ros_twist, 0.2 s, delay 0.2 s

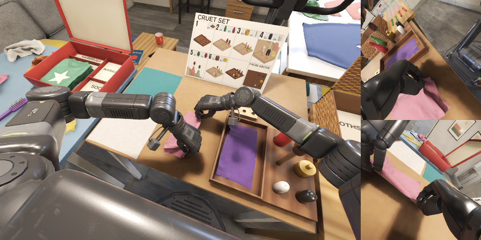R 479 81 35, 0 20 -98, 3 98 20, 0, tips 15 44 122, 20 57 125, 4 53 125, -12 50 121, -28 53 109. L 300 93 49, 0 14 -99, 3 99 14, 0, tips 16 -45 122, 21 -58 126, 4 -54 124, -13 -51 122, -28 -53 110. Base. Head 20 54. Camera 81 26 607, 51 20 -84, 34 -94 -1

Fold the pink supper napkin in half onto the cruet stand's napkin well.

right_twist: {linear: {x: -0.002, y: -0.005, z: -0.002}, angular: {x: -0.02, y: 0.02, z: 0.00}}
right_gripper: {position: 0.000}
right_thumb: {thumb_x: 0.000, thumb_y: 0.000, thumb_z: 0.000}
right_index: {index_x: 0.000, index_y: 0.000, index_z: 0.000}
right_middle: {middle_x: 0.000, middle_y: 0.000, middle_z: 0.000}
right_ring: {ring_x: 0.000, ring_y: 0.000, ring_z: 0.000}
right_little: {little_x: 0.000, little_y: 0.000, little_z: 0.000}
left_twist: {linear: {x: 0.000, y: -0.004, z: -0.002}, angular: {x: 0.00, y: 0.00, z: 0.00}}
left_gripper: {position: 0.000}
left_thumb: {thumb_x: 0.000, thumb_y: 0.000, thumb_z: 0.000}
left_index: {index_x: 0.000, index_y: 0.000, index_z: 0.000}
left_middle: {middle_x: 0.000, middle_y: 0.000, middle_z: 0.000}
left_ring: {ring_x: 0.000, ring_y: 0.000, ring_z: 0.000}
left_little: {little_x: 0.000, little_y: 0.000, little_z: 0.000}
cmd_vel: {linear: {x: 0.000, y: 0.000}, angular: {z: 0.00}}
head: {pan: 0.00, tilt: 0.00}
